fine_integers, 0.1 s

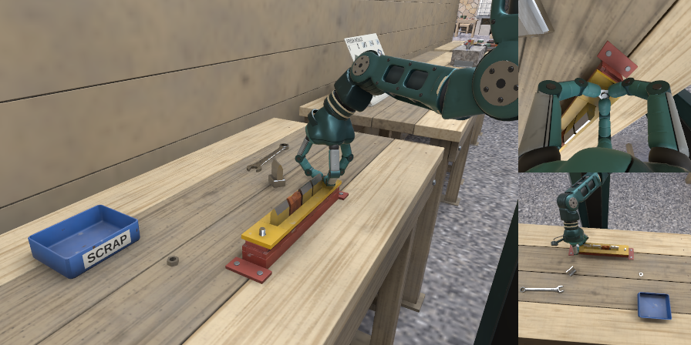R 268 -196 46, 0 -1 -100, -95 30 0, 13, tips 0 -15 135, 13 7 135, -12 7 135. Base. Camera 301 563 389, 13 -91 -40, -99 -15 1
26761,-19606,4627,18499,-25306,50,1281,0,-1516,13543,1293,746,13513,-1214,701,13497,0,0,0

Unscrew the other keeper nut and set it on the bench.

26796,-19613,4652,23704,-20550,77,0,0,-1212,13356,836,487,13238,-789,431,13225,6,0,0
